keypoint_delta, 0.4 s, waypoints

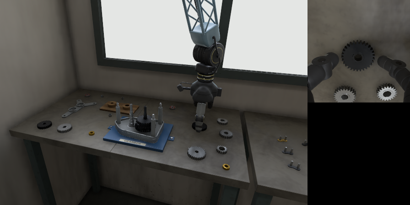R 195 431 734, 0 100 1, 30 -1 96, 65, tips 0 -46 176, 30 125 157, 0 43 178, -30 124 157. Camera 463, 0 43 90, 100 -1 0

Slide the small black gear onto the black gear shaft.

R500523499501499505498499497t500502500i500501500m500499500r500500500
